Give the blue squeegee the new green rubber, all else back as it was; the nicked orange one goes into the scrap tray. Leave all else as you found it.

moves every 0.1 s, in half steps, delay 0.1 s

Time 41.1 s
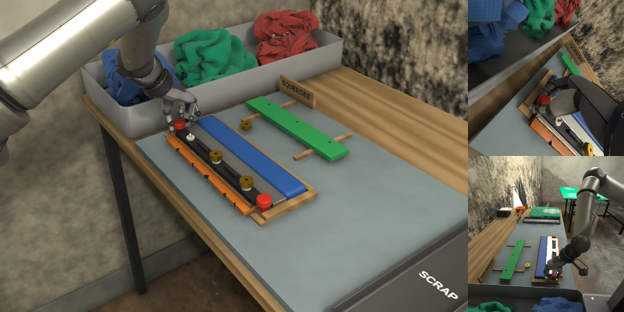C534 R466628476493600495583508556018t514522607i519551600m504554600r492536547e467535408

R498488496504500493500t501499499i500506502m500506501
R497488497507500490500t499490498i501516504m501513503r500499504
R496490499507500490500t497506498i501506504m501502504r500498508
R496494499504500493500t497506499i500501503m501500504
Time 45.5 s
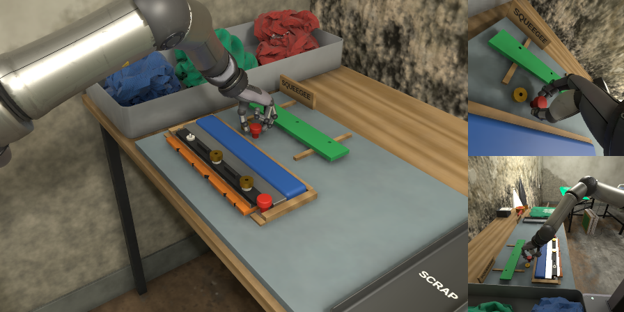C534 R509628473500600499597500524024t513518605i520553605m506555606r492536547e473543404

Rt500494500i500510500m500509500r500499504
Rt500497500r500498505
Rt500499500r500498506
Rt500501500r500499505
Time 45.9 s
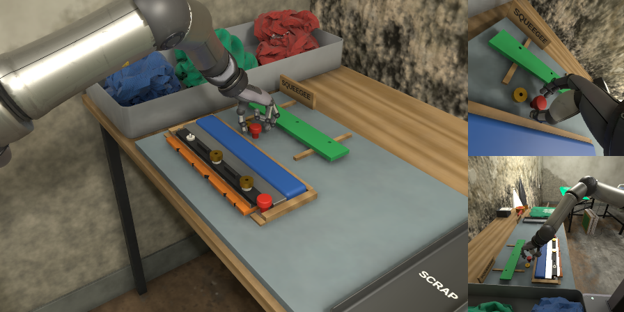C534 R509627473500600499597500524037t512513605i520563605m506563606r492534551e473543404

hold
hold
R499490501
R499480501t500501500m499499500
R499464499500502500500
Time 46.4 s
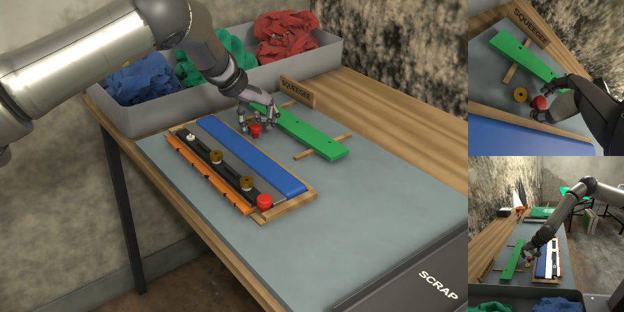C534 R509627473500600499597500524037t513514605i520564605m506564606r492534555e473543404

R494454492500506500500
R478454471500520500500
R459462444500538500500
R442476419500558500500
